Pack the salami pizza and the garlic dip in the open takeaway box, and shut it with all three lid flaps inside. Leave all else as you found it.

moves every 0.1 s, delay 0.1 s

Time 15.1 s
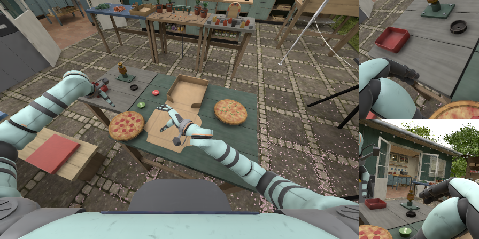C554 R476606328423560520482449584081t513490603i518589604m503590605e576618268 L408616363533594498565476428081t513510603i518411604m503411605e382575277

R443515501515492471500e452476543 L498503505479501498500
R449515501515493472500 L499501503484500497500
R459513500513494477500 L501500500492500498500
R471509499510495482500 L501498499498500500500
R485504499505498490500
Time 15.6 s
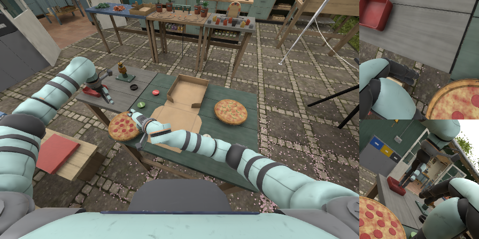C554 R447616329457585531444448564081t513490603i518589604m503590605e551606287 L407618365537586465562449440081t513510603i518411604m503410605e393570291

hold
hold
hold
hold
hold
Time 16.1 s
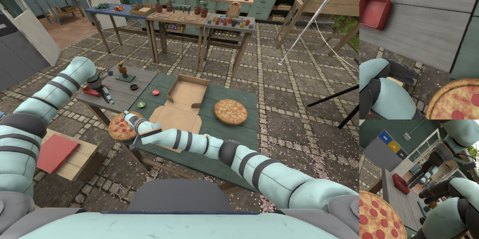C554 R444617329464587535438450561081t513490603i518589604m503590605e546604289 L407618365536586465562450440081t513510603i518411604m503410605e393570292

R501498498 L501497498
L502496497
hold
R501498499 L501498498
R501498499
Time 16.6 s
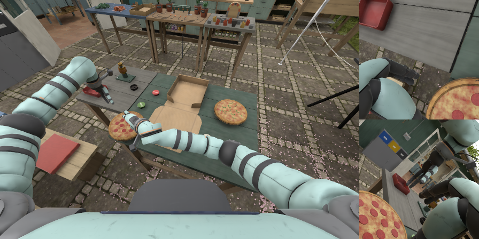C554 R444617329464587534438450561081t513490603i518589604m503590605e547604288 L407617365536586465562450440081t513510603i518411604m503410605e393570292

hold
R501500499 L501500499
R501507499e500507503 L501507499e500507502
R501516499e500517504 L501516499e497514502
R501522499e500524503 L501522499e496518503
R501520500e499524502 L501520500e495516503
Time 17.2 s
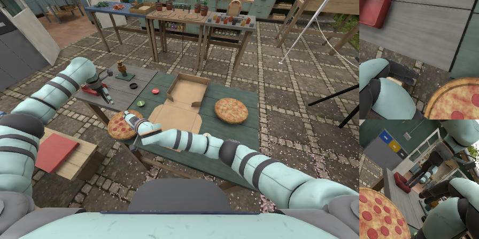C555 R444618328464587534438450561081t513490603i518589604m503590605e547604288 L407618364536586465562450440081t513510603i518411604m503410605e392570291

R501516499e499523503 L501515499e494513502
R501508498e499517504 L501507498e494507502
Re499507503 Le497500502
R501497498 L501496498
hold
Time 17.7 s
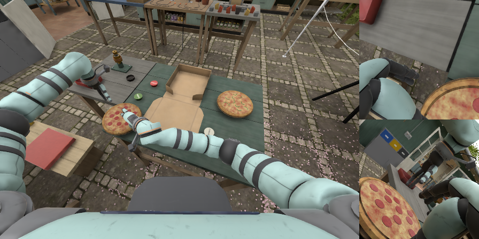C557 R444616324464587534438450561081t513490603i518589604m503590605e547604285 L407616360536586465562450440081t513510603i518411604m503410605e388565287

hold
hold
R500505500t500504501i500496501m500496500 L501505499t500496501i500504501m500504500
R498512501500499500500t500510501i500490501m500490500 L501512498t500490501i500510501m500510500
R496519502t500511501i500488501m500488500 L501518497t500489501i500512501m500512500
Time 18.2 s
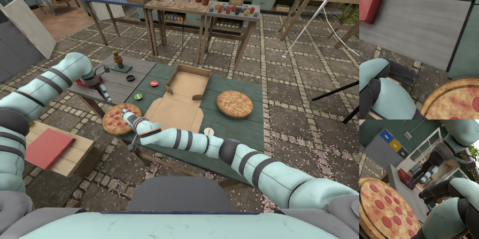C556 R443617325464587535438450561081t513490604i518588605m503589605e546604285 L407617360536586465562450440081t513510604i518412605m503411605e389566288

R495523502t500513500i500488500m500488500 L500523497t500487500i500512500m500512500
R495524502501500500500t500511500i500489500m500488500e495498501 L501524497t500489500i500511500m500512500
R495522502t500511500i500489500m500488500e495493506 L502523496t500489500i500511500m500512500
R496516504t500513500i500489500m500488500e494492507 L503516495t500487500i500511500m500512500
R496509504t500512500i500489500m500488500e494492506 L505510494t500488500i500511500m500512500
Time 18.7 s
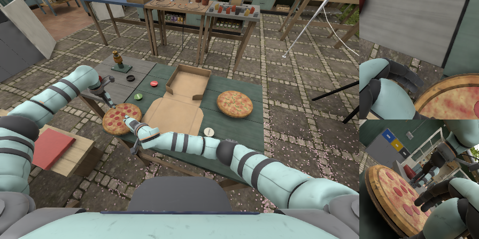C556 R440631327464587535438450560046t513509605i518568606m503568605e544603286 L407631359536586465562449440046t513490605i518432606m504432605e390573286

R496505503t500509500i500494500m500495500e494493505 L506505495t500491500i500506500m500505500
R498503502t500499500i500495500m500501500e495494505 L504502495t500503500i500505500m500505500
R499503502t500502499i500498499m500499500 L503502497t501500499i500503499m500500499
Rt500505499i500496499 Lt501496499i500506498m500501499
Li500505499
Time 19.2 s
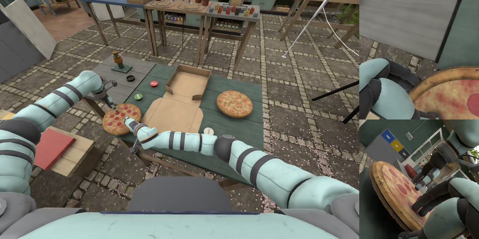C556 R438633328463586535438449559034t513515605i518560605m503563605e542601288 L409633357536586465562450440032t512485605i518439606m504441605e390574286

hold
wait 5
R501498500 L501496499
R502493500499500498500e501491509 L502491498
R502484500t501506499e502485515 L503482498
R504477498e504487513 L506475497501500501500t501495499i499506499
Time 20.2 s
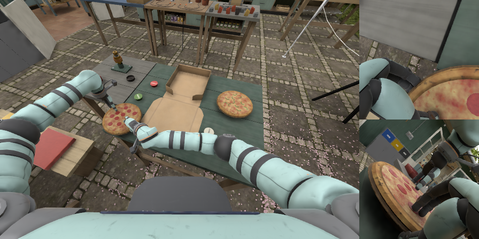C556 R438632328464587535437450560033t512515605i518559605m503562605e543600289 L409632357536586465562449440030t513482604i518439605m504440604e390573286

R511475496 L513473495
R519475495499500499500 L520474493m500501500
R530479493499501499500 L530479492t500497500
R538484491e534502503 L539484491
R542489490e538504499 L544490489500501500500i500507499
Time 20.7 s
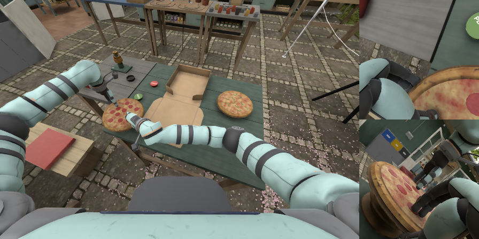C556 R449619326465587535437451560034t513514605i518558605m503561605e556598294 L420619354536587465563450440028t513481604i517439605m504441605e389567287

R544494489e540509492 L546494488i500506499
R545496488e541508489 L546498488
R546497488499501500500e542503490 L546499488501501500500i500507499
R546498489e543499489 L546499488
R546498489500501499500e543496488 L547499488500501500500
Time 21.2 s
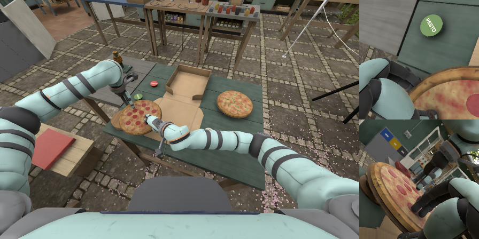C556 R470617320465587534438451561034t513514605i518558605m503562605e574601289 L442618349535587465562450439029t513481604i518438606m504440605e393567292

R546497488e543493486 L547499488
R546498488500501499500e544490483 L547499488
R545498488t500509499i500498500m500499500e544487481 L546499488
R545497488e544484479 L546499488501501500500
R543497489500501500500e542481477 L544499488
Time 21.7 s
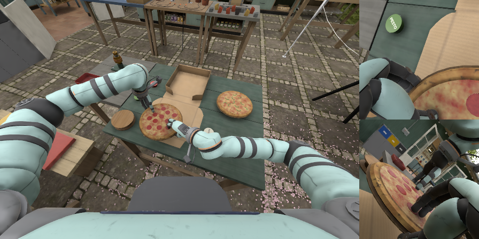C556 R495617314466587535438451562034t513514605i518558605m503562605e599597280 L467618343535587465561450439029t513481604i518439606m504440605e405568300

R539497490i500498499 L540499489
R530498492 L531499491
R519498494 L520500494
R508497497 L509499497
hold
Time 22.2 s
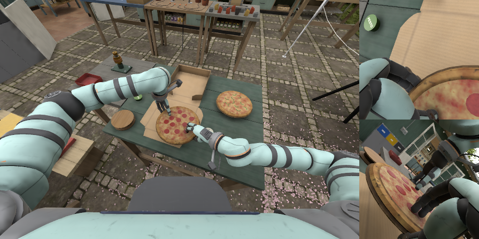C556 R514617310466587535439451562033t513513605i518557604m503561605e616588268 L486618339535587464561450438029t513481604i518438606m504440605e417568306

L499500499
L500500499501501501500
hold
hold
B497497504
